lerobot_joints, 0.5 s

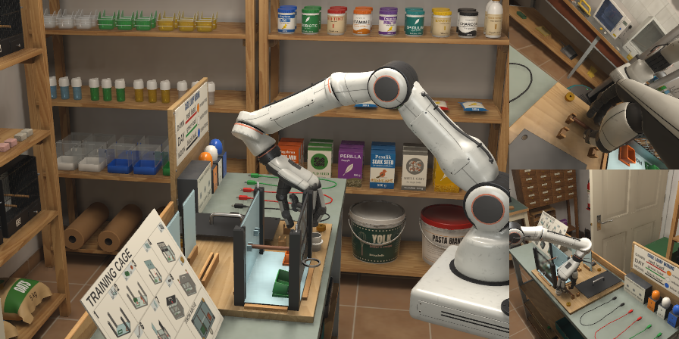R joints -3 39 78 -49 123 119, 572 -8 78, -3 8 -100, -93 -36 0, 26, tips 21 43 177, 34 90 178, 9 90 178, -14 57 94, -31 55 84. Torso joints 516. Base. Camera -323 1701 889, 49 -81 -32, -86 -52 -1
{"j1.pos": -3.5, "j2.pos": 39.2, "j3.pos": 78.4, "j4.pos": -49.2, "j5.pos": 122.6, "j6.pos": 119.4, "grip.pos": 19, "thumb_x.pos": 20.8, "thumb_y.pos": 42.7, "thumb_z.pos": 176.6, "index_x.pos": 33.6, "index_y.pos": 90.4, "index_z.pos": 178.5, "middle_x.pos": 9.2, "middle_y.pos": 90.1, "middle_z.pos": 178.0, "ring_x.pos": -13.7, "ring_y.pos": 56.5, "ring_z.pos": 93.9, "little_x.pos": -30.6, "little_y.pos": 55.1, "little_z.pos": 84.3, "t1.pos": 516.5, "forward.pos": 0.0, "left.pos": 0.0, "turn_left.pos": 0.0}

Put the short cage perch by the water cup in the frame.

{"j1.pos": -3.5, "j2.pos": 40.9, "j3.pos": 79.0, "j4.pos": -47.4, "j5.pos": 119.1, "j6.pos": 121.1, "grip.pos": 11, "thumb_x.pos": 21.8, "thumb_y.pos": 47.7, "thumb_z.pos": 176.6, "index_x.pos": 33.6, "index_y.pos": 83.4, "index_z.pos": 178.5, "middle_x.pos": 9.2, "middle_y.pos": 85.1, "middle_z.pos": 178.0, "ring_x.pos": -13.7, "ring_y.pos": 56.6, "ring_z.pos": 94.1, "little_x.pos": -30.3, "little_y.pos": 55.0, "little_z.pos": 84.2, "t1.pos": 516.5, "forward.pos": 0.0, "left.pos": 0.0, "turn_left.pos": 0.0}
